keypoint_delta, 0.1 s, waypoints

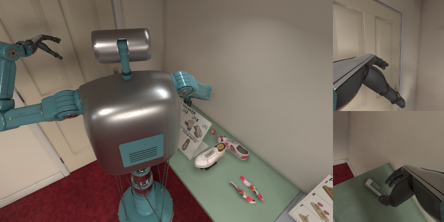R 194 978 1178, -9 99 -13, 57 16 81, 38, tips 15 20 124, 21 73 125, 4 73 125. L -535 349 872, 61 59 53, 33 41 -85, 96, tips 15 12 123, 21 -106 124, 4 -106 125. Base. Camera 1038, 1 65 76, 100 -2 0

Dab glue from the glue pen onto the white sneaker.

R500525501503501504498500497t500499500i500499500m500500500 L499501500501499500501499500 B500500500
